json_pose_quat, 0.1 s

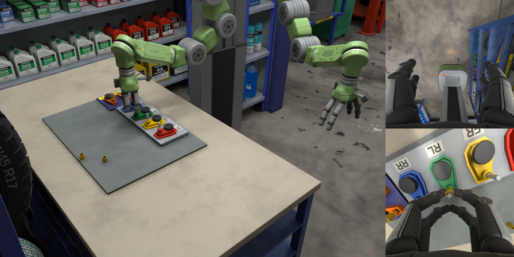R 113 -565 74, 0 0 -100, 98 -22 0, 10, tips 18 -13 146, 18 13 146, -18 5 144, -18 -6 144. L 601 57 76, 0 0 -100, 0 -100 0, 126, tips 18 74 147, 18 -74 147, -18 -74 147, -18 74 147. Base. Camera 1335 -1005 826, -72 42 -55, 51 86 -1
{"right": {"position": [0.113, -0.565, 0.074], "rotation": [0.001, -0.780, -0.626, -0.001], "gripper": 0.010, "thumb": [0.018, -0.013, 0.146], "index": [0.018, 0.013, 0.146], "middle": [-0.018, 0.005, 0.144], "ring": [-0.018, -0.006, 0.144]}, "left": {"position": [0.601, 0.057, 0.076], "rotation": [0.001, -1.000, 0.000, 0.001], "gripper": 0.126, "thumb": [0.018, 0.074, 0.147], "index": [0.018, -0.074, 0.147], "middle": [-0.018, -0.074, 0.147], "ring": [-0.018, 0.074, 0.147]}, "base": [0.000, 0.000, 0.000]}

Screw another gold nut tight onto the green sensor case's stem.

{"right": {"position": [0.105, -0.560, 0.073], "rotation": [0.001, -0.917, -0.399, -0.001], "gripper": 0.000, "thumb": [0.018, -0.001, 0.141], "index": [0.018, -0.005, 0.138], "middle": [-0.018, -0.006, 0.138], "ring": [-0.018, 0.006, 0.138]}}
